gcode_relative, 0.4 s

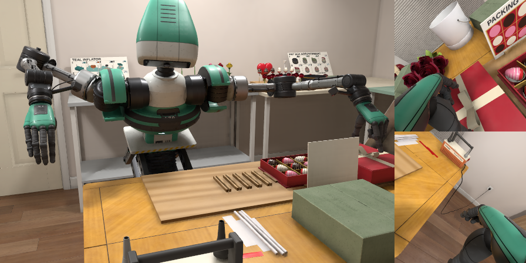R 428 -415 134, 0 0 -100, 100 0 0, 96, tips 15 -12 123, 21 106 124, 4 106 125, -13 107 122, -28 104 102. L 585 557 93, 0 0 -100, -100 0 0, 70, tips 15 12 123, 15 -103 125, 6 -43 74, -10 -40 66, -22 -40 59. Base. Camera 1442 -349 435, -91 33 -25, 34 94 -1

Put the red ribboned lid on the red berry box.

T2 G91 G1 X-0.6 Y0.0 Z-6.4 A0.1 B-0.1 C-0.2 S70.3
